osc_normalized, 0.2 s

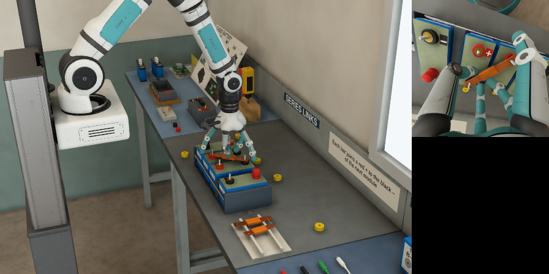R 512 14 985, 0 0 -100, 62 79 0, 27, tips 0 -22 146, 89 -29 145, 12 17 147, -12 17 146, -89 -29 145. Base. Camera -42 -1555 1858, 26 86 -44, 95 -30 -3

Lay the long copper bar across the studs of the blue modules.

[-0.022, -0.257, 0.090, 0.001, -0.001, 0.105, 0.54, 0.000, -0.006, -0.001, 0.055, -0.017, -0.036, 0.004, 0.008, -0.002, 0.000, 0.000, 0.000, -0.073, -0.023, -0.045, 0.000, 0.000, 0.000]
